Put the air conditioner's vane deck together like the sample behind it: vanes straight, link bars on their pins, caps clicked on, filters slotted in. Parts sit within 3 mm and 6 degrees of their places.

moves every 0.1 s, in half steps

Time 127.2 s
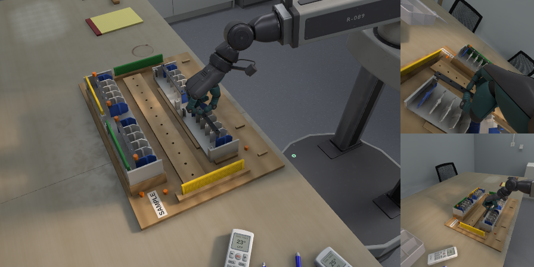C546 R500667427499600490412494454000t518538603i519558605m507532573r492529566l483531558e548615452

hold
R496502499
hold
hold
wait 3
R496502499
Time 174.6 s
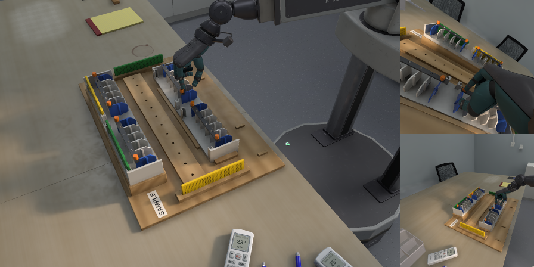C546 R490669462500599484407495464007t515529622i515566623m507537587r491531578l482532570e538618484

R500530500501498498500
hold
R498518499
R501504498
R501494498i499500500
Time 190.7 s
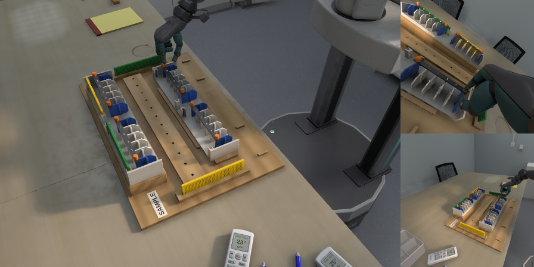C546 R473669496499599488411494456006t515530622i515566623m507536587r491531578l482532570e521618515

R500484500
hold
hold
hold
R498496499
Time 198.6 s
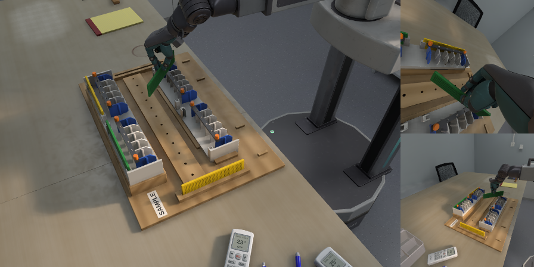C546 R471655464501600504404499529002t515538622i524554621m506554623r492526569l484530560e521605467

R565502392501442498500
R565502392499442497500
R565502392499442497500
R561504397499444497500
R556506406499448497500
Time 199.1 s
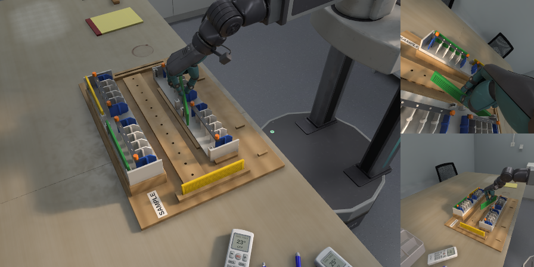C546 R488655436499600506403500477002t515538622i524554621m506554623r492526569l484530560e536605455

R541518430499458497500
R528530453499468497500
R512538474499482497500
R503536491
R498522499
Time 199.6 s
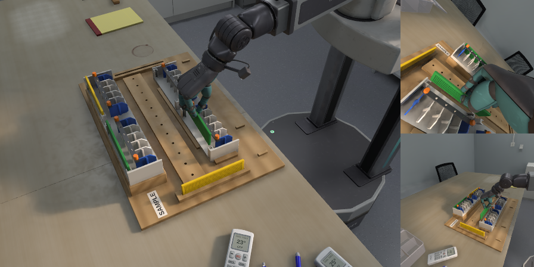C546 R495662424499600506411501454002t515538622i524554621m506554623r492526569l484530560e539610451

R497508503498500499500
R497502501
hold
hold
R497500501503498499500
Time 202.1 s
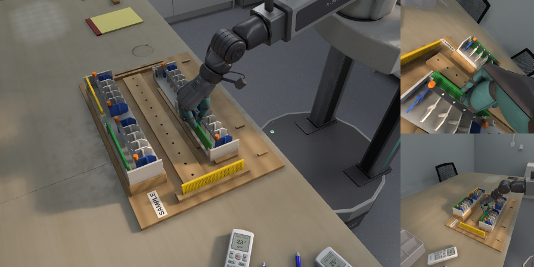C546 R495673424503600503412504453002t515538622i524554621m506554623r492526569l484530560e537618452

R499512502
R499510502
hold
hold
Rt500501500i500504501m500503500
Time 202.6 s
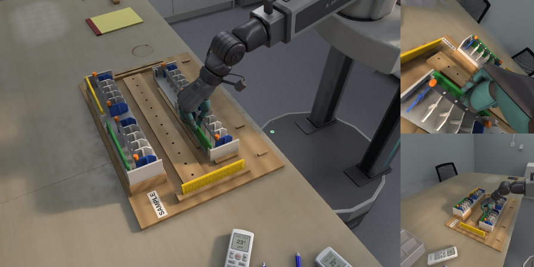C546 R495674425503600502412504453002t515538622i524554621m506554623r492526569l484530560e537619453

Rt500501500i500503501m501503500
Rt500501500m501503500
Ri500503501m501503500
Rt500501500
Rm500503500
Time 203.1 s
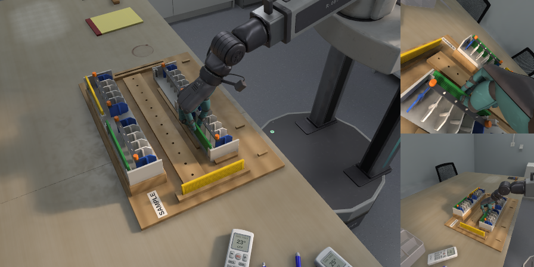C546 R495674425503600502412504453007t515538623i524559622m507559624r492526569l484530560e537619453

Ri501502501m500503500
Rt500500499i501502500m500503500
Ri501502500
Ri501502500
Ri501503500
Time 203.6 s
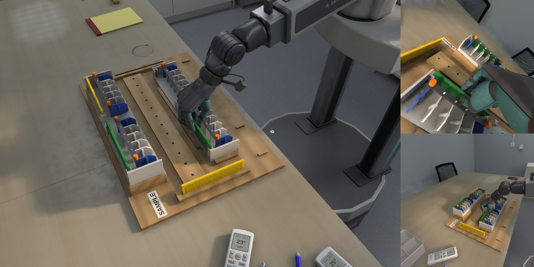C546 R495675425503600502412504453010t515537622i525562623m507563624r492526569l484530560e537619453

Rt500501500i500501500
R498498499
R498488499i499499500
R500474500i500499500
R497460501
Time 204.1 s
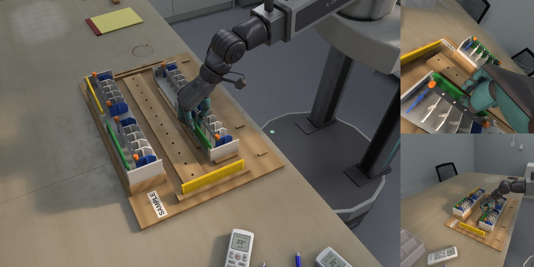C546 R495672424503600502412503453010t515537622i525563623m507563624r492526569l484530560e537617453

R497458501i499500500m499500500
R497470501m499501500
Ri499501500
Ri499501500m499501499
Ri499501500
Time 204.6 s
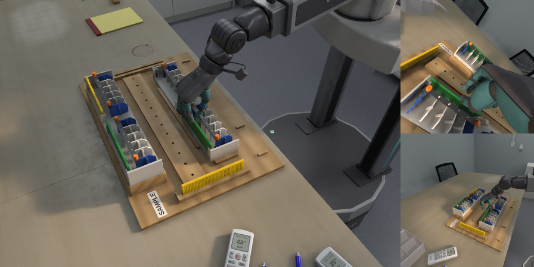C546 R495666424503600502412504453011t515538622i523563623m506564623r492526569l484530560e537612453

R500500496500504500500t500495500i500499500m500499500r500504506l499502508
R504500478500522500500
R511502459502544501500
R516500444501558503500t500498500r500501502
R516500438501566503500r499501502l500501502
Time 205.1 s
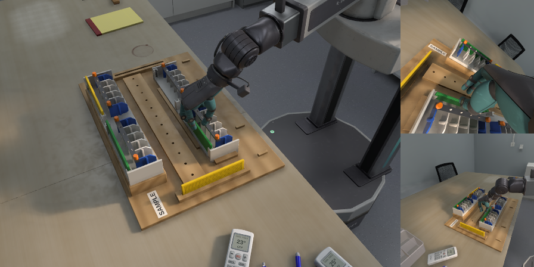C546 R498666415503600502401503484015t515533622i524562623m506563623r492530576l483532567e541612441

R517500436499568502500l500501502
R516500438499568502500l500501502
R517500436499570502500
R517500436499568502500
R516500438499568502500l500500501
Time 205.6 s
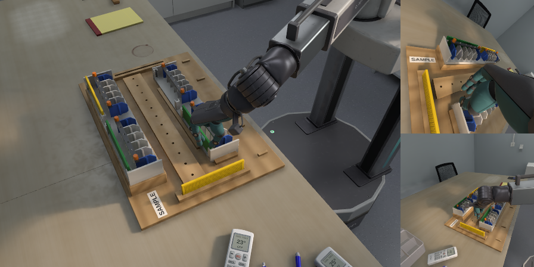C546 R503666398501600500411501545015t515533622i524562623m506563623r491531578l482533569e544613412

R516502438500568500500
R516508440500568500500
R517518442500566500500l500500501
R510538461500556500500
R505552481501540498500
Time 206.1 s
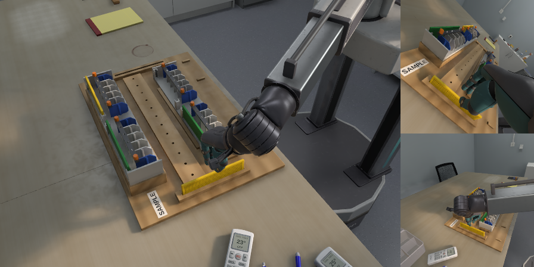C546 R507671385500600500449500586015t515533622i524562623m506563623r491531578l482532570e539617384

R500550496499522497500
R498540499
R499524502
hold
hold
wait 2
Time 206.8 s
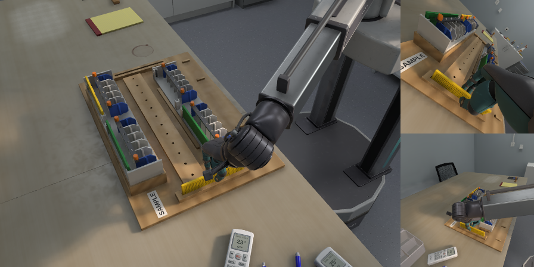C546 R507678384501600499454501589015t515533622i524562623m506563623r491531578l482532570e537624382

hold
R497498501
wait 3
Rt500504500i500498500m500496500
Rt500505500i500496499m500494499
Rt500505500m500494499
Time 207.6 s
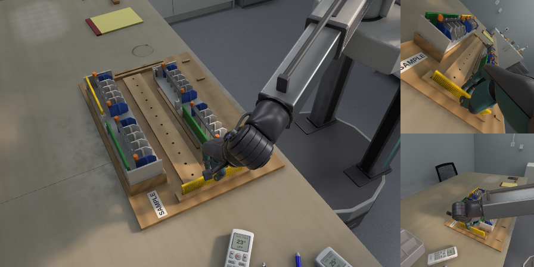C546 R507678384501600499454501589009t515536622i524560622m506559623r491531578l482532570e537624382

Rt500504500m500495500
Rt500504500i500501500m500496500
Rt500499500m500501500
hold
hold
hold
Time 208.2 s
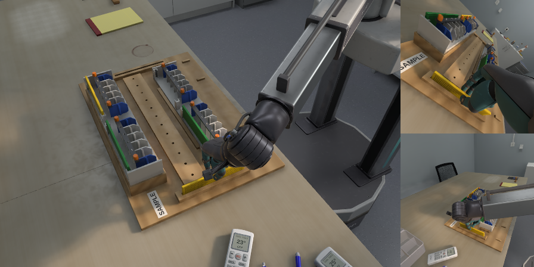C546 R507678384501600499454501589007t515537622i524560622m506558623r491531578l482532570e537624382

Rt500505498i500503500m500497499
Rt501510496i500501500m500495498r500500497l501499498
Rt500501500i500501501m500499500r500501500l500500501
Rt500498501
Ri500499500r500500501
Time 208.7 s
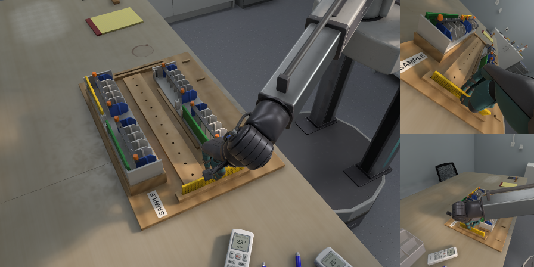C546 R507678384501600499454501589007t515537622i524562623m506557623r491532578l482532570e537624382

Ri500497499
hold
Ri500499500
Ri500501501
hold
Ri500498500
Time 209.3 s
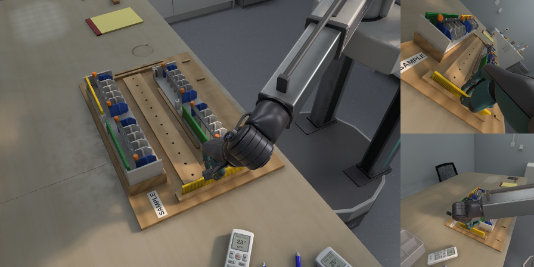C546 R507678384501600499454501589007t515537622i524560622m506557623r491531579l481532570e537624382

Ri500496499
Ri500496499
Ri500496499
hold
Rt500504499i500501500m500498499r500500499
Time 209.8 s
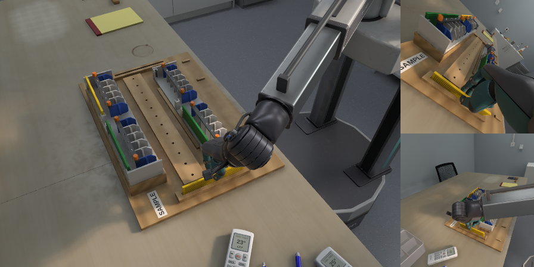C546 R507678384501600499454501589005t515536622i524555621m506556623r491531579l481532570e537624382

Rt501509497i499499500m500496499r500499497l501500499
Rt502514495i499496499m499494498r500499496l502499496
Rt502513495i499494499m499493497r500499496
Rt501513495i499493498m499492496r500499496l502499496
Rm500492496r500499496l502500496
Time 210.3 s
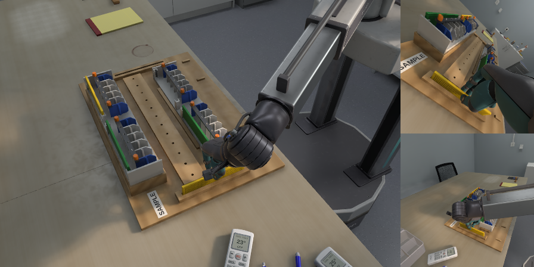C546 R507678384501600499454501589002t515539622i524555621m506555623r491530574l483531565e537624382

Rr500499496l501499496
Rr500499496l501499496
Rr500499496l500500496
Rr500498499
Rr500498499
Rr500498499
hold
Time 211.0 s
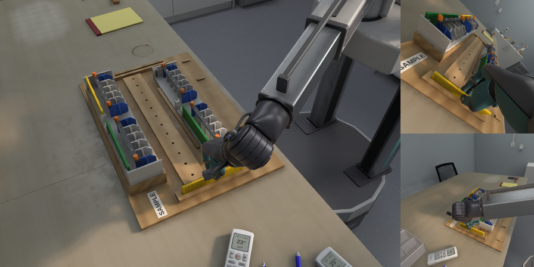C546 R507678384501600499454501589002t515539622i524555621m507555623r491527569l484531559e537624382

Rr500499499
hold
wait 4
R499476502
R499448502
R496418505
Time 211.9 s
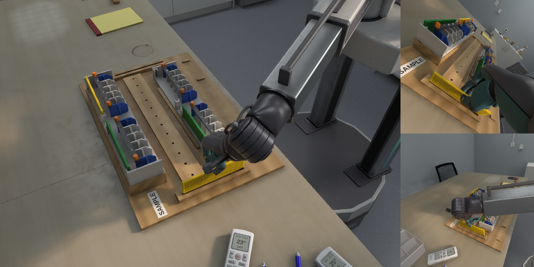C546 R507671385501600499454501589001t515539622i524555621m507555623r492526569l484531559e537620382

R493402514500494500500
R478416547502476501500
R465446585503456499500
R453472611503444499500
R450490618503440499500
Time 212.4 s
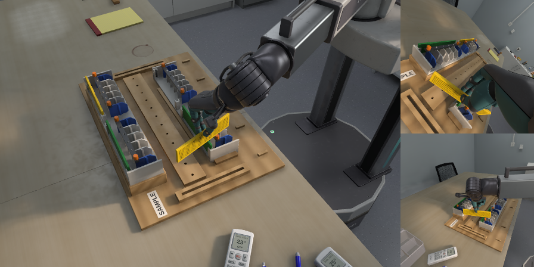C546 R499655403501600501428501569001t515539622i524555621m507555623r492526569l484531559e537605401

R450500620502440501500
R450502618502442501500
R450502620502442501500
R450502620502442501500
R450500620502442501500
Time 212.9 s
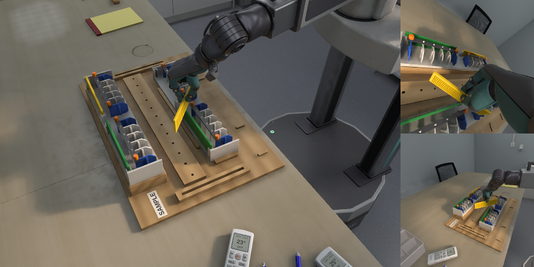C546 R487655434501600503403500523001t515539622i524555621m507555623r492526569l484531559e535604440

R450500618502442501500
R450502620502442501500
R450502620502444501500
R453502611502448501500
R457504599503450499500
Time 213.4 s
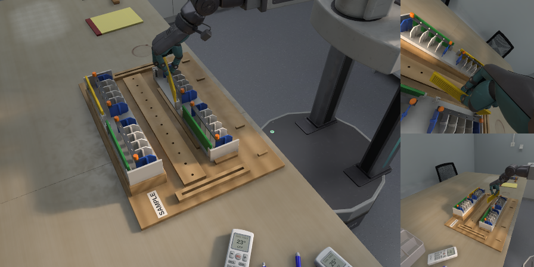C546 R474655464499600504404500473001t515539622i524555621m507555623r492526569l484531559e526604477

R467516579502458501500
R476530553502468501500
R488536526
R495534507
R500522500500500500500
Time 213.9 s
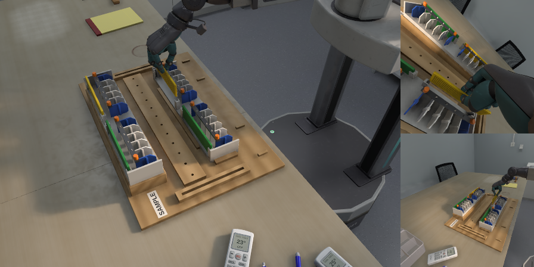C546 R470663474498600505411500455001t515539622i524555621m507555623r492526569l484531559e519610491

hold
hold
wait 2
R498500499501498498500
R499502497
R499502497500500500500
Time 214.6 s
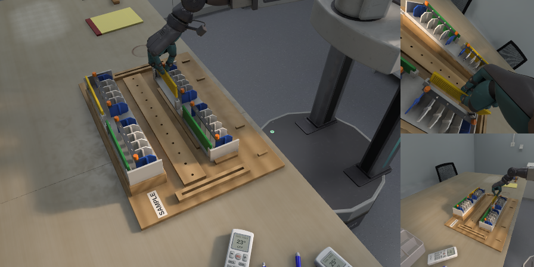C546 R470663474499600505411501454001t515539622i524555621m507555623r492526569l484531559e518611491

hold
hold
hold
R499504502
R497510501501502498500
R497512501
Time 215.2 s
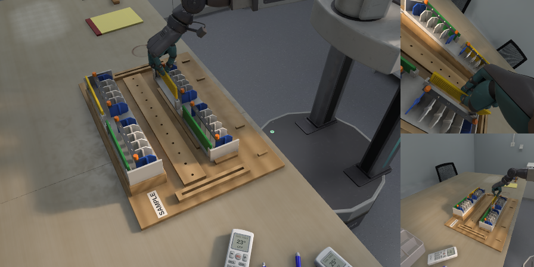C546 R470665474499600505410501455001t515539622i524555621m507555623r492526569l484531559e519611491

R498512499
R501510498502500501500
R501506496
R501506496
R499506497
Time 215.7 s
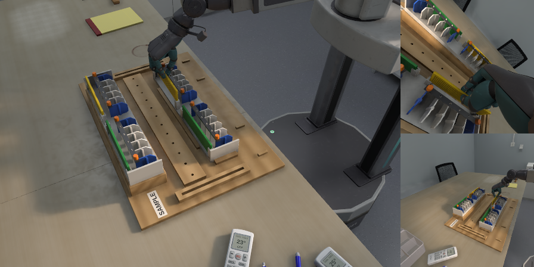C546 R471667473499600506410502456001t515539622i524555621m507555623r492526569l484531559e519613490

R498508499498500499500
R497510501494500498500
R497510503495500496500
R496510505495500496500
R497512503494500498500
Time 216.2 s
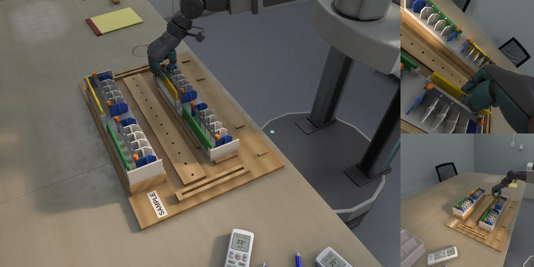C546 R470669474501600502410502455001t515539622i524555621m507555623r492526569l484531559e518615491

R499512502
R500512500
R498512499
R498512499
R497512501
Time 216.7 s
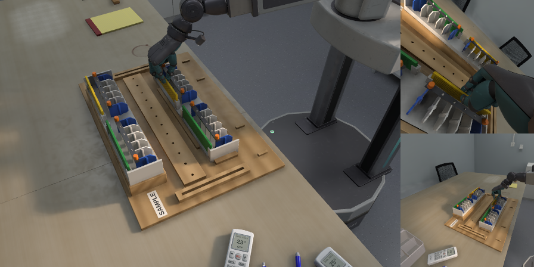C546 R470672474501600501410501455001t515539622i524555621m507555623r492526569l484531559e517618492

R499512502
R498512499
R498510499
hold
hold
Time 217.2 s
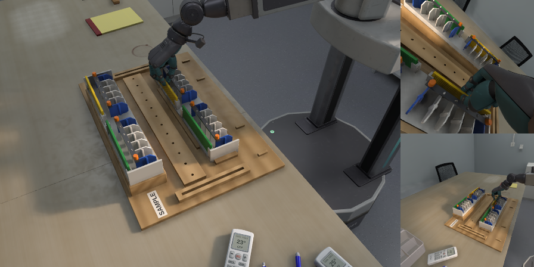C546 R470674474501600501410501456001t515539622i524555621m507555623r492526569l484531559e517620492

Rt500500499i501504501m501503500
Rt500499500i500503501
Rt500501500
Rt500501500i499503501m501503500
Ri500503501m500503500
Rm500503500
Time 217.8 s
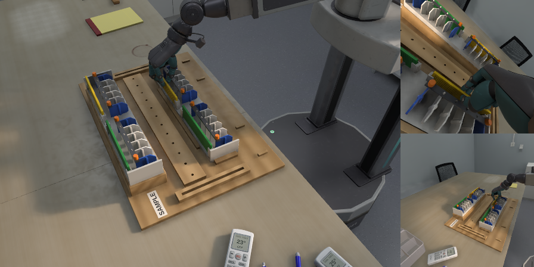C546 R470674474501600501410501456007t515538622i524560622m508560623r492526569l484531559e517620492

Ri501502501m500503500
Ri501502501m500503500
Ri501502500
Ri501502500
hold
Ri500501500
R500500500
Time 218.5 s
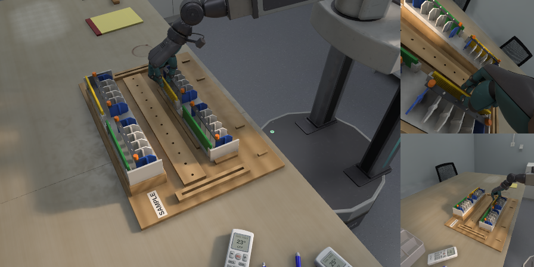C546 R470674474501600501410501456011t515538622i525564623m508564623r492526569l484531559e517620492

R500488500
R500474500
R498462499
R498458499i499501500m499500500
R498470499
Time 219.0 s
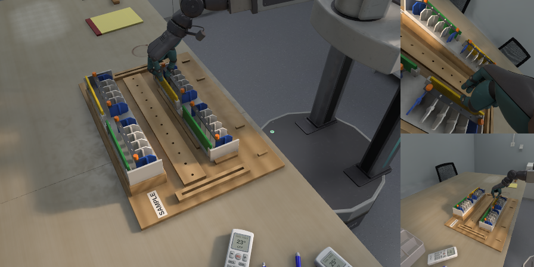C546 R471667474501600501410501455011t515538622i525564623m508564623r492526569l484531559e518614492

Ri498500500m499500500
Rm499500500
Ri498499500m499500500
R498496499t500494500i501498500m500499500r500503507l499501509
R498476499t500491500i501502500m500502500
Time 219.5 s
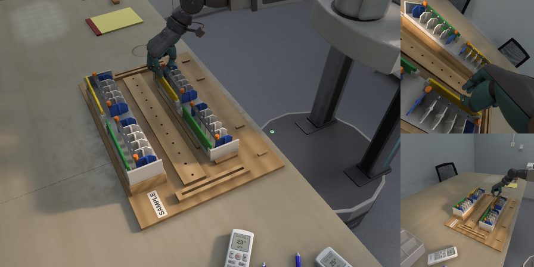C546 R470665474501600501410501455011t515537622i523563623m506564623r492527571l483531561e518613492

R502452494t500488500i501506500m500506500r500503505
R515438476t500488500i500510500m500509500
R529438455498498499500t500488500i500511500m500510500r500501501l500501502
R535448447t500489500i500511499m500511500r500501501l500501502
R534460449t500489500i500511500m500511500r500501501l500501502
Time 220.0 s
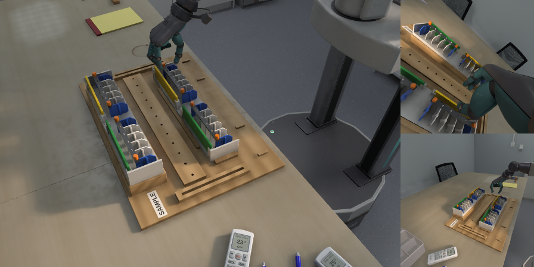C546 R476651466501600500411501455042t515519622i524576623m507576623r492530577l482532568e523601486

R528472459t500489500i500511500m500511500r500501501l500500502
R519482471t500489500i500510499m500511500
R509490482t500489500i500510499m500511500l500500502
Rt500489500i500510498m500511500
Rt500488500i500510498m500511500
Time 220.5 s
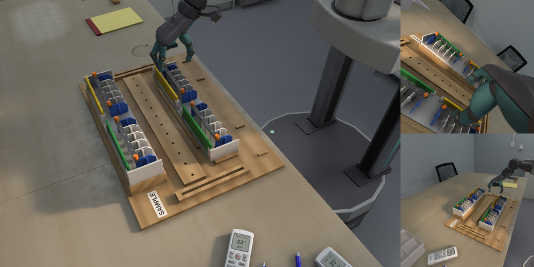C546 R480647459501600500411501455077t515502622i524594622m507594623r492531579l482532570e527597481

Rt500488500i500510497m500511500
hold
hold
hold
hold
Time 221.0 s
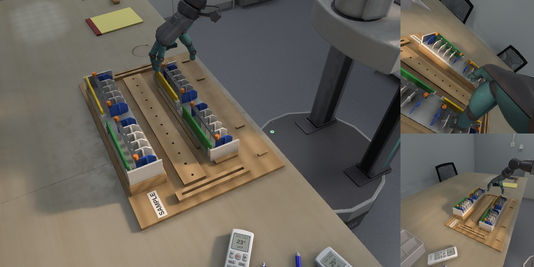C546 R480647459501600500411501455093t515490622i524603619m507605623r492531579l482532570e527597481

hold
hold
hold
hold
hold
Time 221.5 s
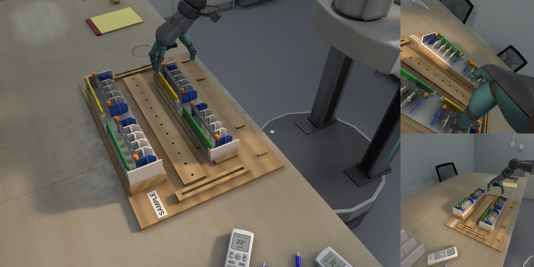C546 R480647459501600500411501455093t515490622i524603619m507605623r492531579l482532570e527597481

done
